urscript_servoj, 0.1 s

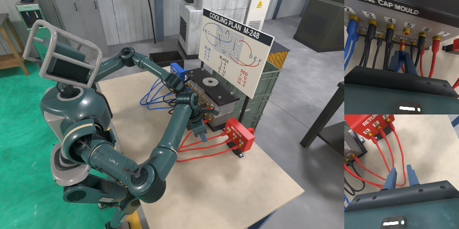R joints 124 65 -102 108 -91 92 60, 474 -344 210, 36 -13 -92, -34 -94 0, 28. L joints 111 0 -108 72 -99 69 75, 597 -54 142, 58 0 -82, -2 -100 -1, 16. Torso joints 323. Base. Camera 118 -764 808, 33 67 -67, 90 -44 1
servoj([2.1633, 1.1394, -1.7877, 1.8825, -1.5869, 1.6142, 1.0508]) # right
rq_move(189) # right
servoj([1.9328, 0.0071, -1.8785, 1.2614, -1.7286, 1.2047, 1.3009]) # left
rq_move(218) # left
set_torso([0.323])
set_base([0.000, 0.000, 0.0000])

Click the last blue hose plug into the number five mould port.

servoj([1.9240, 0.0033, -1.8807, 1.2430, -1.7311, 1.1956, 1.2881]) # left
rq_move(255) # left
set_base([0.000, 0.000, -0.0001])
